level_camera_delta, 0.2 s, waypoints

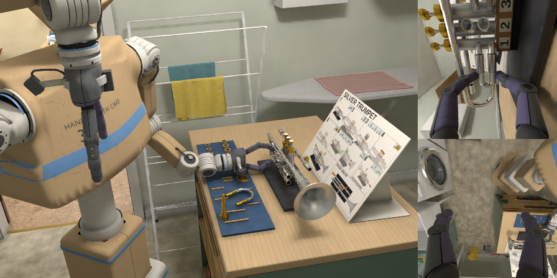R -200 304 596, 0 100 0, -17 0 99, 126, tips 0 -74 146, 0 74 147. L 182 711 1278, 99 -3 14, 2 100 2, 29, tips 0 22 146, 0 -24 146. Base. Camera 784, -3 44 90, 100 6 0

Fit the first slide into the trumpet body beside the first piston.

R500500500 L500500499500500500485t500495499i500506498 B500500500
